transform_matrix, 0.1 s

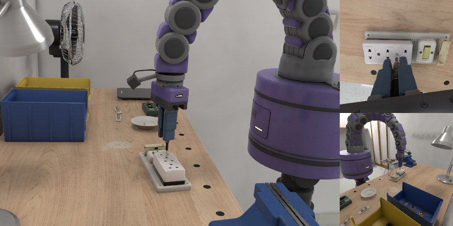R 481 216 117, 0 0 -100, 35 -94 0, 14. Base. Camera 617 1092 443, -15 -94 -29, -99 14 6
matrix: 0.936 0.351 0.000 0.481 0.351 -0.936 0.001 0.216 0.001 -0.001 -1.000 0.117; gripper: 0.014
base: 0.000 0.000 0.000

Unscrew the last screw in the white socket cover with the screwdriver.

matrix: 0.936 0.353 0.000 0.481 0.353 -0.936 0.001 0.216 0.001 -0.001 -1.000 0.114; gripper: 0.004
